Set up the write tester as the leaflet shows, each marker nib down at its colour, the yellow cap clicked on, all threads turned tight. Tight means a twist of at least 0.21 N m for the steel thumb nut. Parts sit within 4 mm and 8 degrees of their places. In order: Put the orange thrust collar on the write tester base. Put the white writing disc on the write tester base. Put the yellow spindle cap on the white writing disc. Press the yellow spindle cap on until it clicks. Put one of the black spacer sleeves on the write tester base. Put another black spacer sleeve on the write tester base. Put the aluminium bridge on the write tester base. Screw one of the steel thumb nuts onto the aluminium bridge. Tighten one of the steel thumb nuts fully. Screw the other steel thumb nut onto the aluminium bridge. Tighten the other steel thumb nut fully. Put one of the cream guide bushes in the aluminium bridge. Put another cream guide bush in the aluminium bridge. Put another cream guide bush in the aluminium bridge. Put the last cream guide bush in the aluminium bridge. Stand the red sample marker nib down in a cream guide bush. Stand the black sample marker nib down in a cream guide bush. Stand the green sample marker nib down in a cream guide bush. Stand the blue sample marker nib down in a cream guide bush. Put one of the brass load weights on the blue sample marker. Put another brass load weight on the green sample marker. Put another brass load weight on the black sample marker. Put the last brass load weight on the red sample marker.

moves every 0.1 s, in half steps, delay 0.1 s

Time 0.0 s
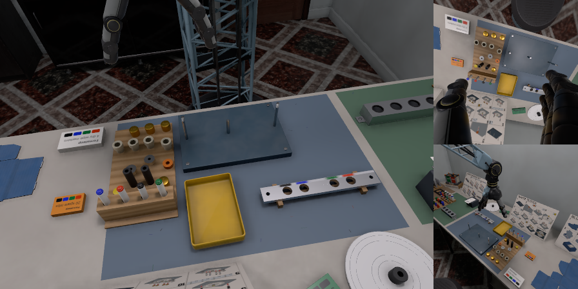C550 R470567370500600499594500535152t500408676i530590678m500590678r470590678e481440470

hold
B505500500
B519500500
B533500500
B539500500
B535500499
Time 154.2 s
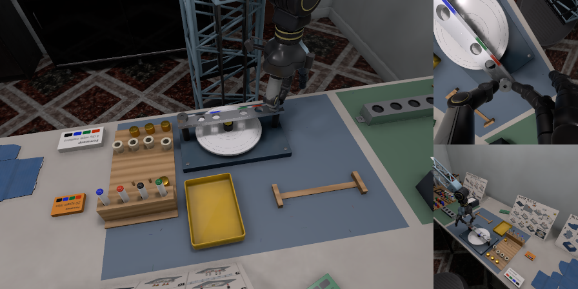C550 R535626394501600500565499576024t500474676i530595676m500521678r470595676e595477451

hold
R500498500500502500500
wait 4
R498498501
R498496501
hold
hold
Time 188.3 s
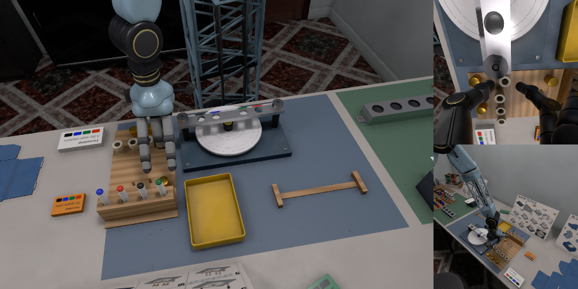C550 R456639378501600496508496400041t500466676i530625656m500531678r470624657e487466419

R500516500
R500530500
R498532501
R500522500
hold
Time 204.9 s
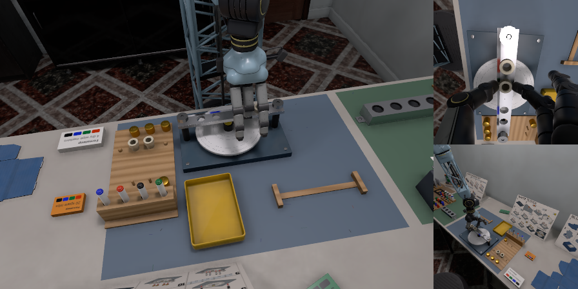C550 R511628390501600495516495401024t500475675i530594676m500522677r470595676e520451433

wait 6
R500502500
hold
R502502501
hold
hold
R500504500
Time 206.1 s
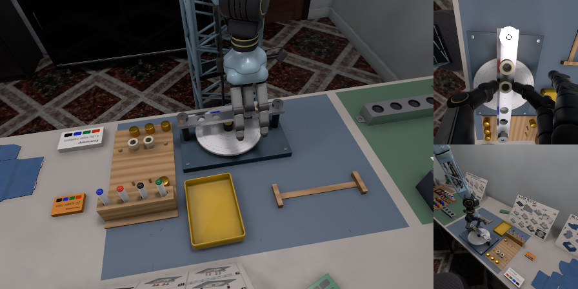C550 R511628390501600495516495401024t500475675i530594676m500522677r470595676e520451433

Rt500506499m500492498
Rt500502500m500497500
Rt500500499m500501500
Rt500499500
Rm500501500
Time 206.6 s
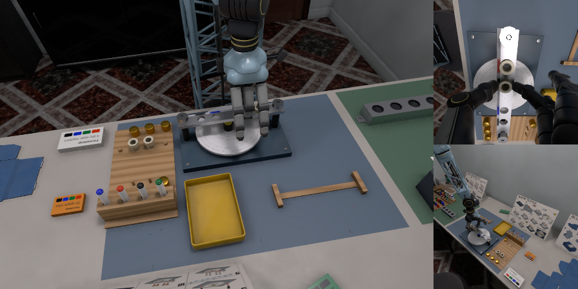C550 R511628390501600495516495401026t500474675i530594676m500523677r470595676e520451432

Rt500499500
R500498500t500496500m500503500
R498480501t500493500i500510495m500506500r500510495
R491462498500498500500t500493500i500517491m500507500r500517491
R465454496500492500500t500496500i500517491m500504501r500517490
R435458492500486500500t500499500i500516489m500502501r500516489
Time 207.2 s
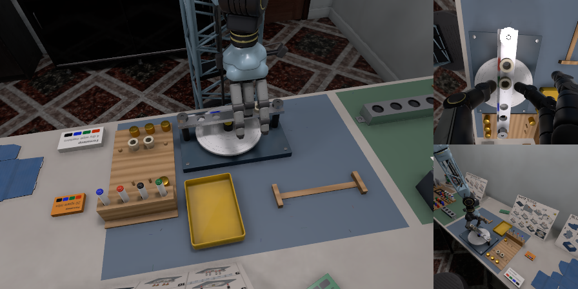C550 R510623389501600495518495402039t500467675i530606670m500530677r470607670e519447438

R411472489500482500500i500514490r500514490
R398484486500478500500i500511491r500510492
R392496486500476500500r500506495
R390504487501476502500
R392512486501478502500
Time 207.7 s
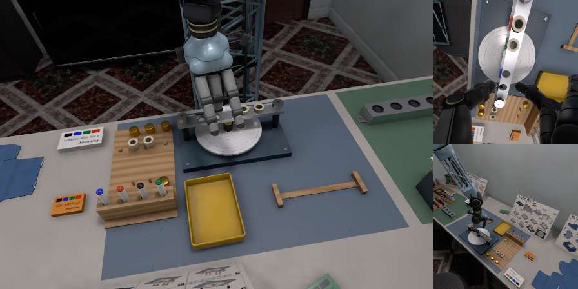C550 R484617386502600495537495407041t500467675i530624658m500531678r470624658e501447439

R394518486500478500500
R396526487500478500500e425530478
R396532487500478500500e428534475
R405542489498480501500
R414552490498482501500
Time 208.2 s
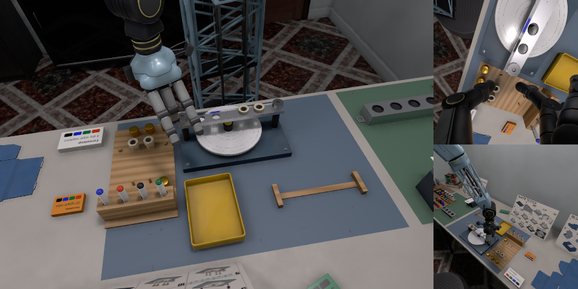C550 R456624381503600497556496417041t500467675i530624657m500531678r470625657e480456432

R436558494499486502500
R463558494499492502500
R484544496
R494528502
R500512500
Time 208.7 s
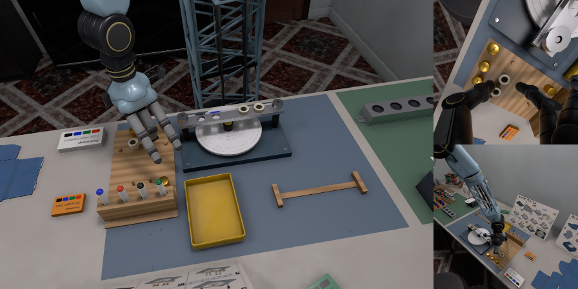C550 R443638380502600496563496423041t500467675i530624657m500531678r470625657e469466426

R502504499500500500500
R502500499
hold
hold
R500516500
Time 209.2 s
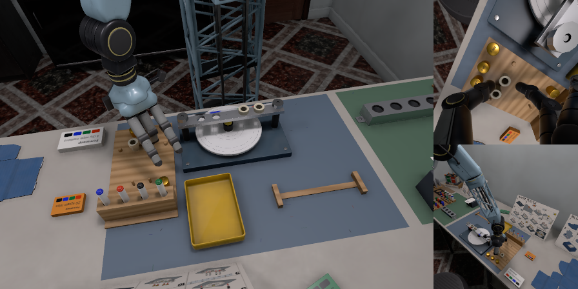C550 R443639380502600496563496423041t500467675i530624657m500531678r470625657e468466425

R500530500
R502532499
R502524499
R500512500
hold
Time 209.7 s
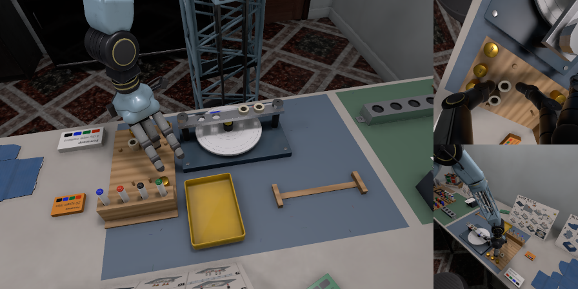C550 R444645379502600497563496423041t500467675i530624657m500531678r470625657e466471422

R501500502
hold
hold
hold
R500500500500498500500t500503500m500497500
Rt500506500m500493500
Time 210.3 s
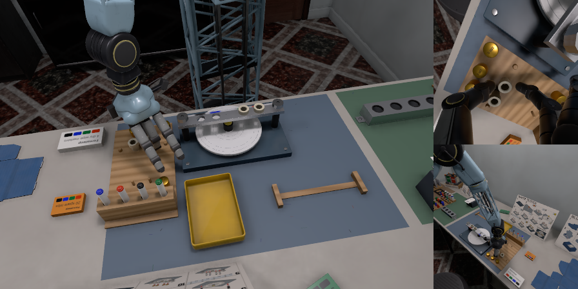C550 R444645380502600496563496423041t500467675i530624657m500531678r470625657e466471422

Rt500509500m500490500
Rt500504501m500499500
Rt500503500i500498501m500495499r500498502
Rt500505498i500494505m500490497r500493506
Rt500509497i500492506m500485495
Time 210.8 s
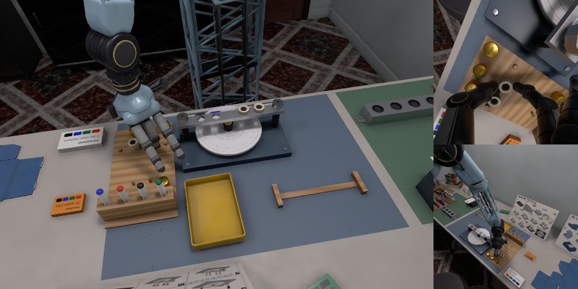C550 R444645380502600496564496423027t500473676i530623658m500523678r470624658e466471422

R500496500i500492506m500488496r500492506
R500476500i500492506m500488496r500492506
R502450501500502500500i500492505r500492506
R515424502500506500500i500492505r500492505
R530410504500510500500i500492505r500492505
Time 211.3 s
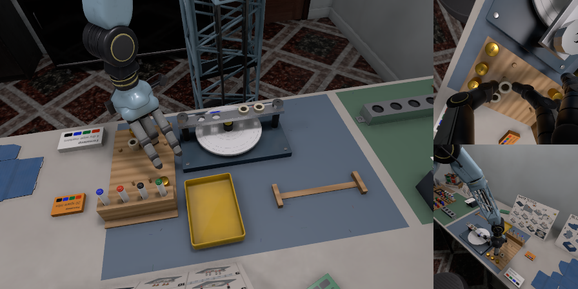C550 R444638380502600496563496422024t500474675i530610667m500522677r470611668e470464427

R552410506500514500500i500493504r500492505
R569420507500520500500i500493504r500492505
R584436509502526499500i500493504
R595450510502528499500e593460527
R601464512502530499500i500494503
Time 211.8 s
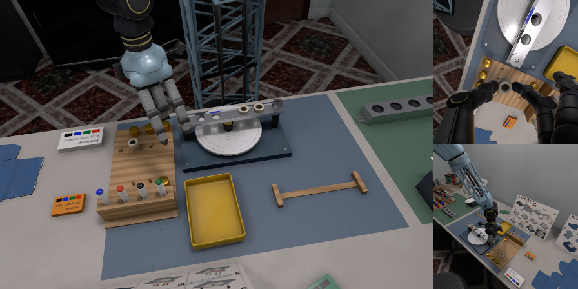C550 R461617382502600495547495412024t500474675i530599674m500522677r470600675e491448438

R605478511502532499500
R601496512502532499500
R595512510500528500500
R576530509500522500500
R550540506502514499500
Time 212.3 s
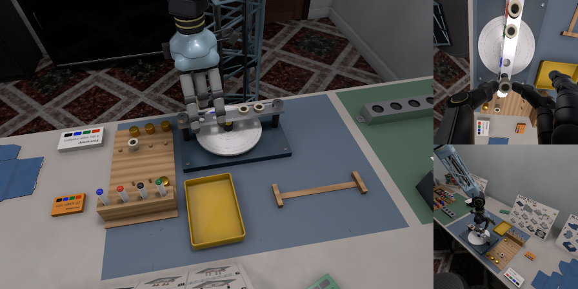C550 R488615385500600495521495402024t500474675i530595676m500522677r470599675e510446440

R524538503501506498500
R506526500
R501512502
R500502500500500500500
hold
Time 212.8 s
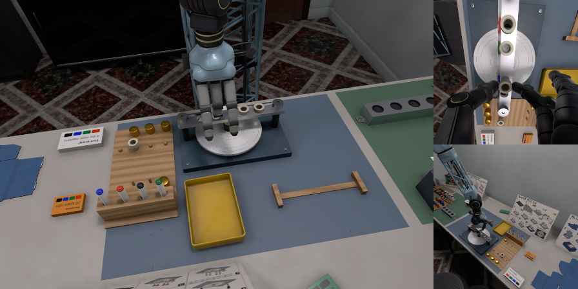C550 R493622386501600496516496401024t500474675i530595676m500522677r470599675e510449435

R500500500
hold
hold
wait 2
R498502501
R498504501
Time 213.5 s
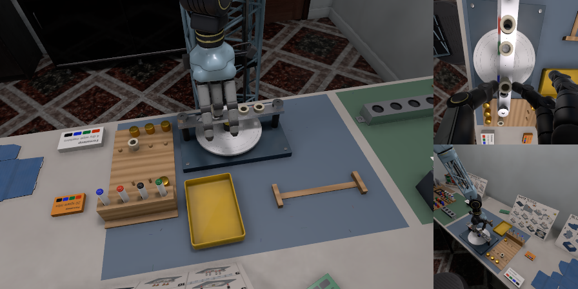C550 R493622386501600496516496401024t500474675i530595676m500522677r470599675e510449435

R500506500
hold
R500504500
R500504500
R500504500
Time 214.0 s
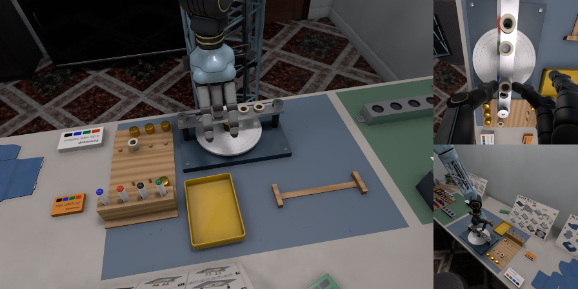C550 R493624386501600496516496401024t500474675i530595676m500522677r470599675e510450434

R500504500
R500508500
R500510500
R500510500498500501500
R500508500
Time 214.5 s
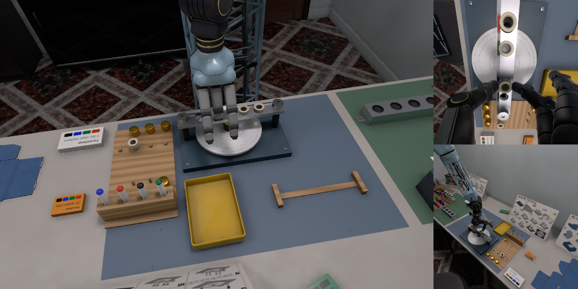C550 R493626386501600496516496401024t500474675i530595676m500522677r470599675e509451432

R500508500
R502508499
R502508499
R500508500
hold
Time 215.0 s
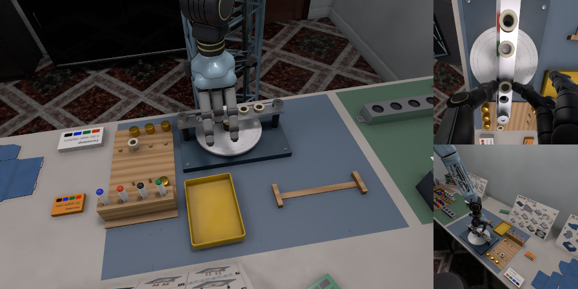C550 R493628386500600495516495401024t500474675i530595676m500521677r470599675e508452430

R500500500
hold
hold
hold
hold
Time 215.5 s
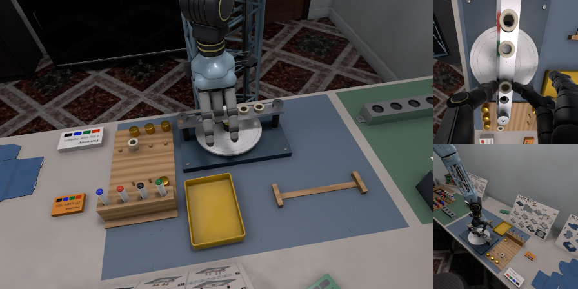C550 R493628386500600495516495401024t500474675i530595676m500522677r470599675e508452431

hold
Rt500505499m500492498
Rt500502500m500498500
Rt500499500m500501500
hold
Rt500499500m500500499
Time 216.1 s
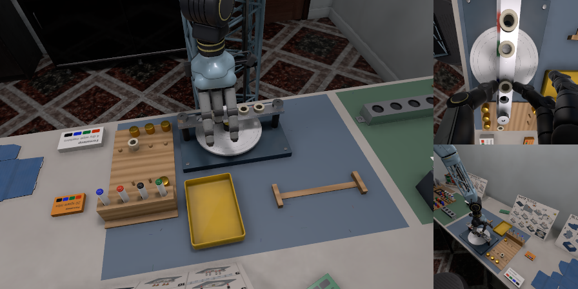C550 R493628386500600495516495401027t500473675i530595676m500524678r470599675e508452431

R500498500t500499500m500500499
R498480499t500496500m500503500
R491462498500504500500t500493500i500511495m500508500r500509494
R468460497500510500500i500520489r500514491
R438470493500518500500t500497500i500520488m500504500r500516490
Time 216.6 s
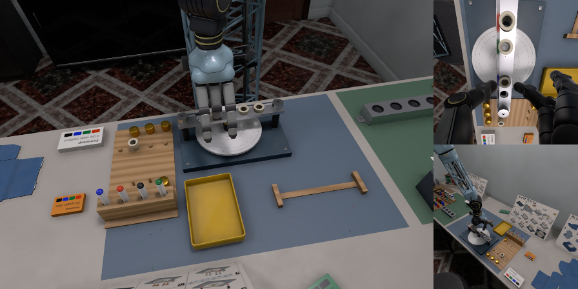C550 R490621386500600495513495401039t500468675i530605671m500530677r470607670e509449435

R411488489502526499500i500516489r500515489
R394504488502530499500i500511491r500511491
R392518486500530500500i500507494r500505496
R392524488500530500500i500504496r500508493
R394528488500532500500i500503498r500505496
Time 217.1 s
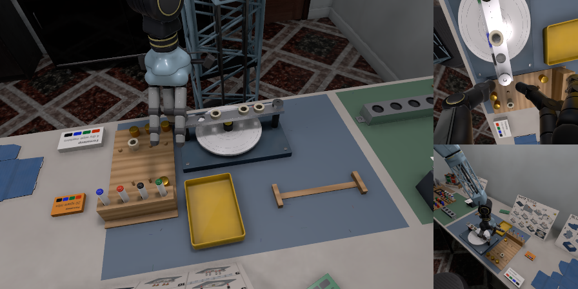C550 R463623382500600496486496401041t500467676i530623658m500531677r470622660e496453430

R397534489498530501500r500503497
R399538490498528501500
R405540490501528502500
R422542492501524502500e463546465
R441540492499516502500e467540472
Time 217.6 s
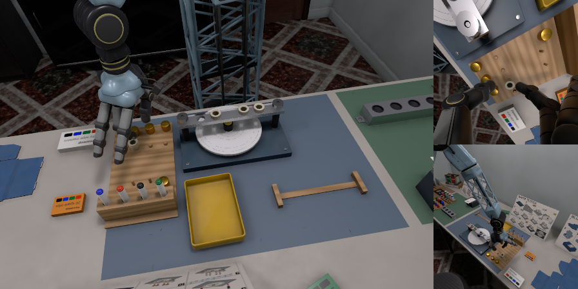C550 R437633378499600497461497408041t500467676i530625657m500531677r470625657e482466420

R468532497498508501500e474528483
R489524499498504501500
R500514500
hold
hold
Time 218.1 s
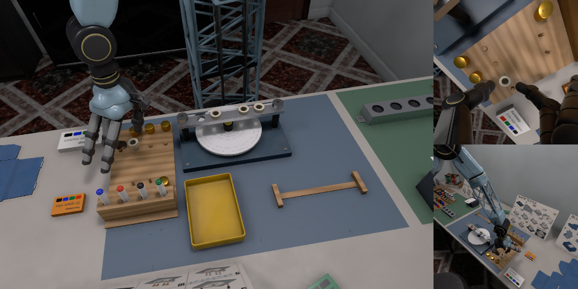C550 R432639378498600496457496410041t500467676i530625657m500531677r470625657e478470418

hold
hold
R500516500
R500530500
R500532500
R500522500
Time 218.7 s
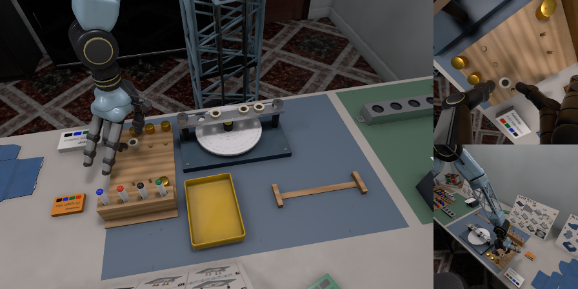C550 R432643378498600496457496410041t500467676i530625657m500531677r470625657e476473416

R500510500
R500504500
hold
hold
Rt500501500
R500500500500498500500t500504500m500496500
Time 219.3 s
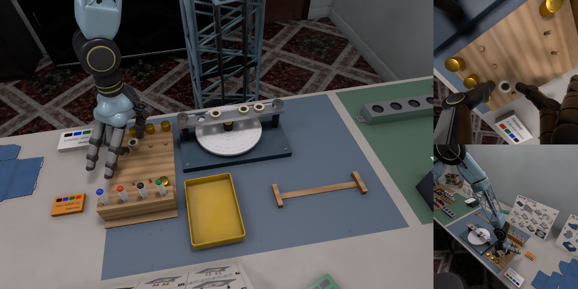C550 R432645378498600496457495410040t500467676i530625657m500531677r470625657e475474415

Rt500508500m500493500
R500500500500500500500t500510500m500490500
Rt500501500m500498500r500499501
Rt500504499i500497502m500493498r500495504
Rt500507498i500493506m500489497r500493506
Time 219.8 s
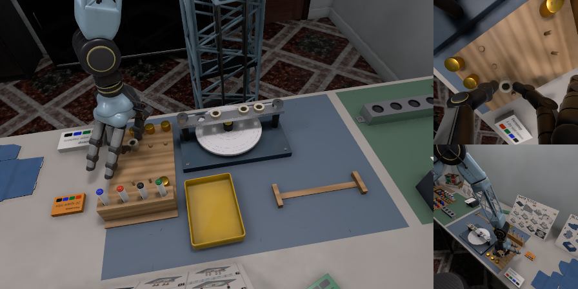C550 R432645378498600496457496410027t500473676i530624658m500523677r470623658e475474415

R500496500i500493506m500488496r500492506
R501476502t500509498i500492506r500492506
R504454501i500492506m500489497r500492506
R521432502500494500500i500492506r500492505
R541420505500486500500i500492505r500492505
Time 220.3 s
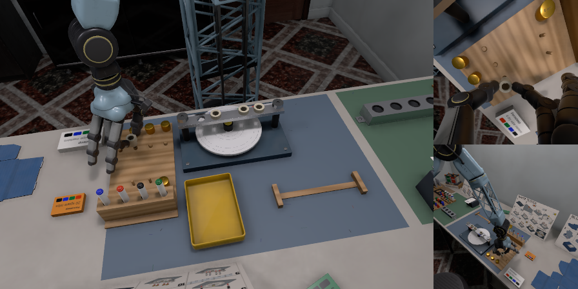C550 R434636378498600496459495409023t500475676i530612667m500522677r470611667e480468419

R561422507501478502500i500492505m500488496r500492505
R576432511502472501500i500493504r500492505
R588444509502470499500i500493504r500492505
R595452510502468499500i500494503r500492504
R597462511502466499500
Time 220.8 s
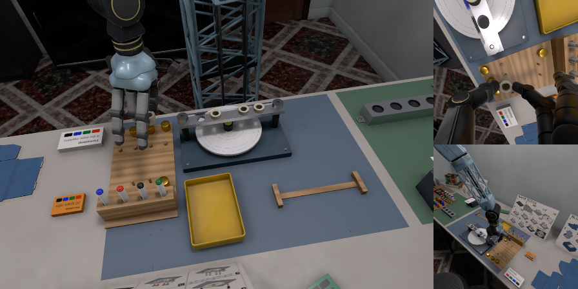C550 R455619381499600495483495402023t500476676i530601674m500522678r470599675e495452432

R601472510500466500500i500496502
R598486508500466500500i500496502r500498501
R590500509502468499500
R571520508501476498500
R547532505501484498500
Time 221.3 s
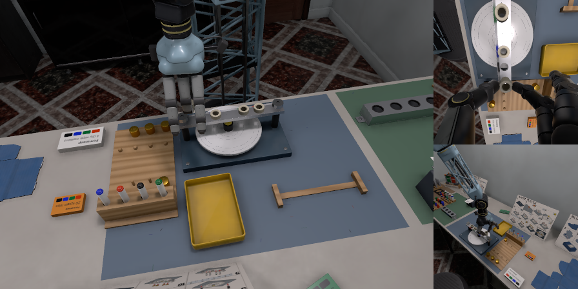C550 R479617384500600495512495401023t500476676i530596676m500522678r470595676e504447438

R524532503
R509524502500496500500
R500512500
hold
hold
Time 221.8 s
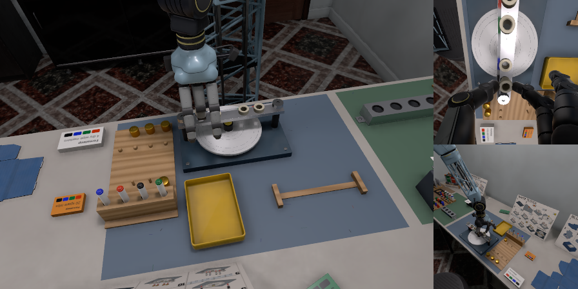C550 R482622384500600495517495402023t500476676i530596676m500522678r470595676e504450434

hold
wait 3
R500500500498500499500
R499500502496500499500
R497502503494502500500
R497502503492502500500
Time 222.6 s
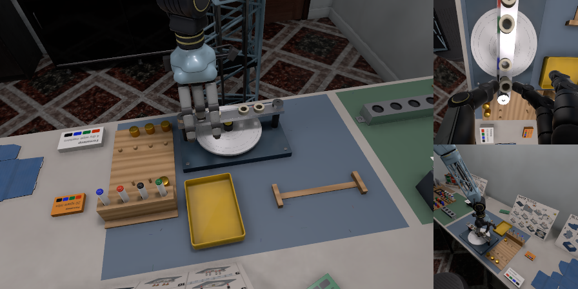C550 R482622384500600493516493402023t500476676i530596676m500522678r470595676e501449435

R497502503494500500500
R499504502
R500506500
hold
R502502499
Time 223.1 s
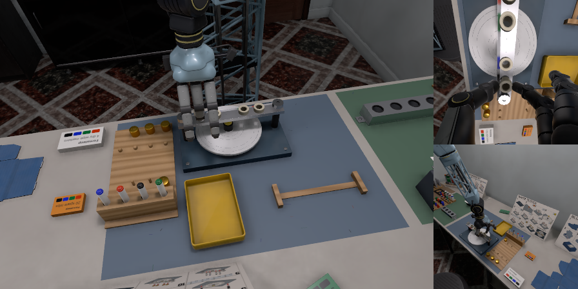C550 R482623385500599490516490402023t500476676i530596676m500522678r470595676e499449436

R500504500
R500506500
R500500500
hold
hold
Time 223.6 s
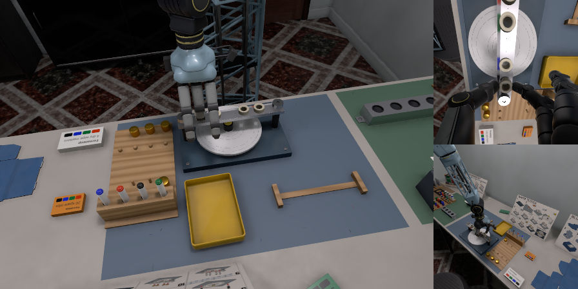C550 R482623385500599490516490402023t500476676i530596676m500522677r470595676e499449435

R500500500
hold
hold
R500498500
R500496500
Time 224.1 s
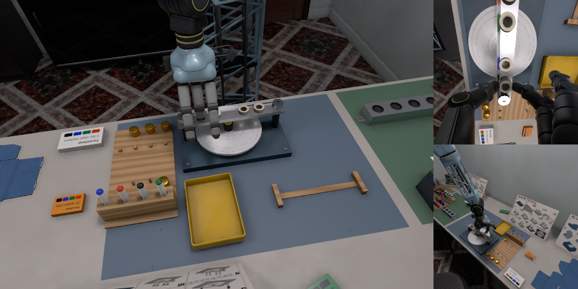C550 R482623385500599490516490402023t500476676i530596676m500522677r470595676e499449436

R500496500
R500496500
hold
hold
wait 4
R500500500499500504500
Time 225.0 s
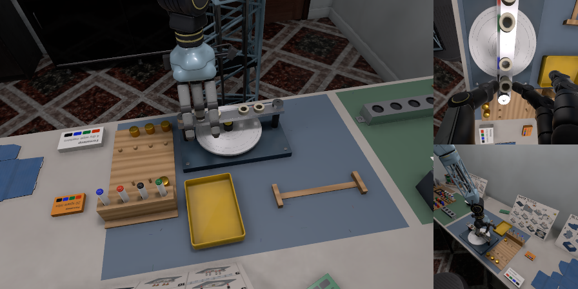C550 R482623385500599490516490402023t500475676i530596676m500522677r470595676e499449436

R500500500500500506500
R500500500500500508500
R500502500500500506500
R500506500
R500506500
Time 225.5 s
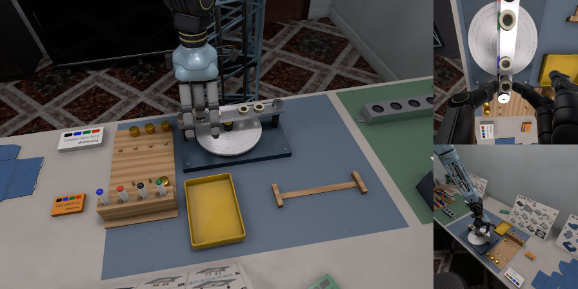C550 R482623385496599489517490402023t500475676i530596676m500522677r470595676e504449435

R500504500
R500500500
hold
hold
hold
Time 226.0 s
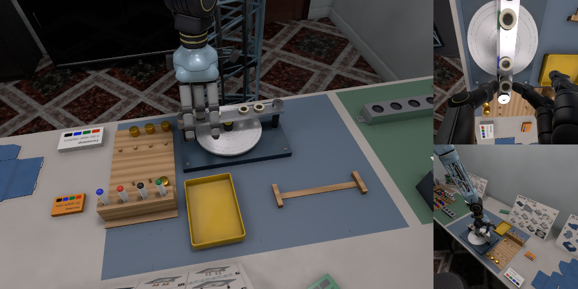C550 R482623385495599489517490402023t500475676i530596676m500522677r470595676e504449435

hold
hold
R500498500
R500496500
R500496500
R500496500
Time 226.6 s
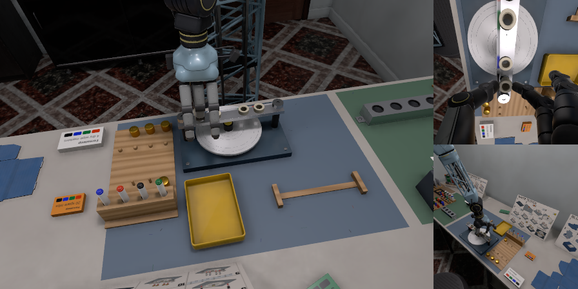C550 R482623385496599489517490402023t500475676i530596676m500522677r470595676e504449435

hold
R500498500
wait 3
R500500500502500499500
R500500500505500496500
R502500499507500494500
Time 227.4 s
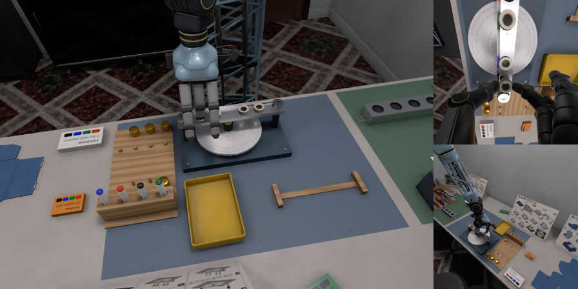C550 R482622385496599490517491402023t500475676i530596676m500522677r470595676e504449435

R502500499506500492500
R500500500505500494500
R500502500
R502504499
R500504500
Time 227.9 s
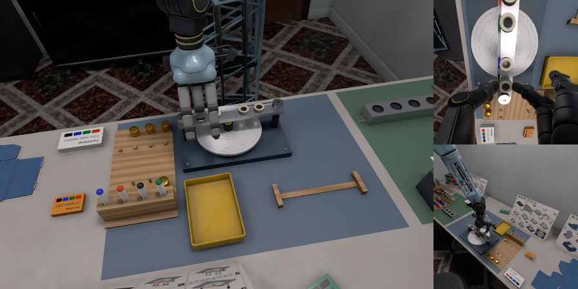C550 R482623385500600495516495401023t500475676i530596676m500522677r470595676e502450434

R500506500
R500508500
R500508500
R500508500
R500508500
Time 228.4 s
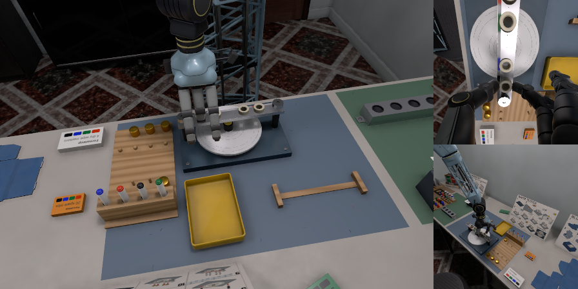C550 R482625385500600495516495401023t500475676i530596676m500522677r470595676e502451432

R500508500
R500510500
R501510502
R500508500
hold
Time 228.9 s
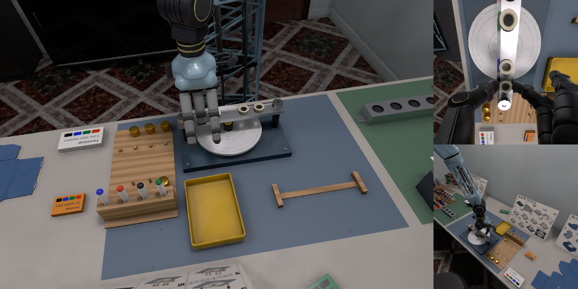C550 R482627385500600494516495401023t500475676i530596676m500522677r470595676e501453431

hold
hold
Rt500504499m500494499
Rt500500499m500499500
Rt500499500m500501500
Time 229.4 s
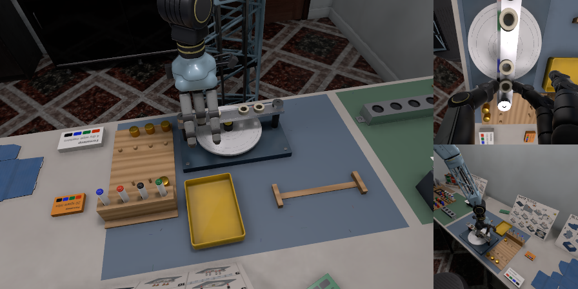C550 R482627385500600495516495401025t500475676i530596676m500523678r470595676e501453431

Rt500499500
Rt500499500m500500499
R500498500t500498500m500501499
R500484500t500494500i500502499m500505500r500502499
R497468497t500494500i500515492r500515492
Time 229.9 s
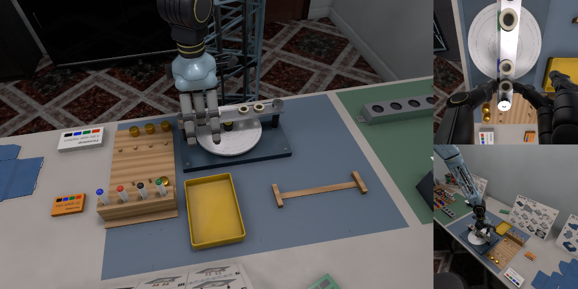C550 R482626385500600495516495401030t500472676i530596676m500526677r470595676e501452432

R484462480499496502500t500496500i500517490r500519489
R469466457499490502500i500516490r500522486
R454474436497484505500i500513490r500515489
R442478423498482507500i500512491r500510492
R438482418497482509500i500509493r500504496
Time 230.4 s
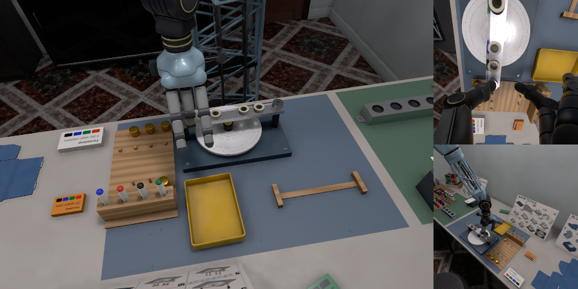C550 R473618372497600493527494404037t500468676i530619661m500529678r470620661e501451432

R438484416497482509500r500505496
R438488416496482507500
R438490416496482507500r500504496
R436494417497482509500i500501499
R438496418497482509500r500501499
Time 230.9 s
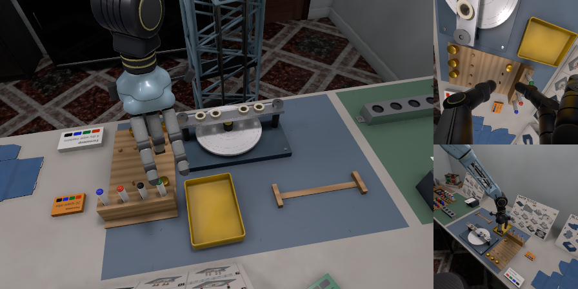C550 R456614348492599489543494410037t500468676i530623658m500529678r470624657e495459424

R441500421497482509500i500502498
R442504425497482509500
R453512439496486507500e486538467
R465516454497490505500e490534472
R482518474497494505500e492524481
